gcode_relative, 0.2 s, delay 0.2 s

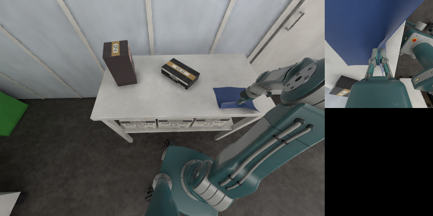R 504 -147 50, 5 2 -100, -94 -33 -5, 2. Base. Camera 3 176 625, 45 17 -88, 35 -94 0

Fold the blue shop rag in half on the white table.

G91 G1 X12.0 Y5.1 Z-2.7 A0.0 B0.0 C0.0 S0.0
